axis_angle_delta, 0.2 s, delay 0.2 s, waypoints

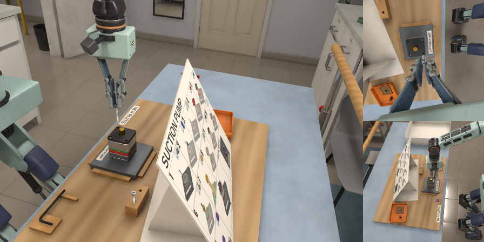R 456 17 190, 0 1 -100, -99 -16 0, 8. Base. Camera 778 -587 569, -20 82 -54, 96 27 6

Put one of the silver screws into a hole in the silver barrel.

position: 0.0 0.0 -1.2; rotation: -0.45 -0.79 -0.42 0.1; gripper: 0.1
base: 0.0 0.0 0.0
